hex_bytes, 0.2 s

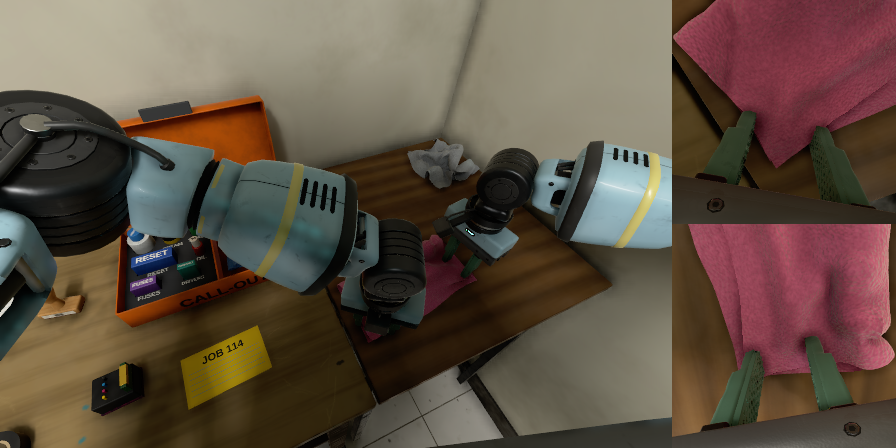R 236 491 329, -6 100 -4, -55 0 83, 35. L 67 491 211, 1 100 7, 96 1 -27, 45. Base. Head -6 49. Camera 1307, 0 75 66, 100 0 0

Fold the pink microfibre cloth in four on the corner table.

8118027597FC7FF855AEA80B7FE75F7F7801872A69800800800800800
